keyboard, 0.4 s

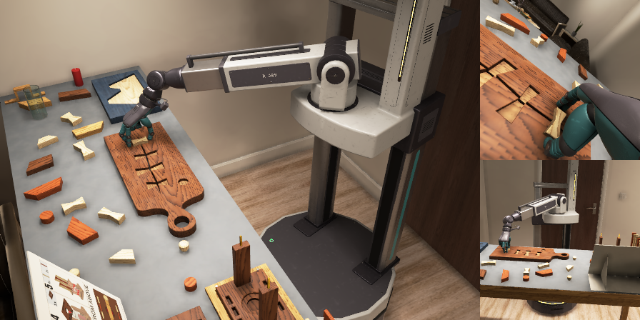R -384 975 1380, 2 100 -2, -91 1 -41, 63, tips 15 9 122, 24 86 123, 7 87 123, -9 31 77, -18 32 67. Base. Camera 1018, -1 61 79, 100 2 0

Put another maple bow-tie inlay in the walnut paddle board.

> a6 r16 s1 e3 z5 thumb -1 -4 0 index 0 5 0 middle 0 4 0 little 0 1 1
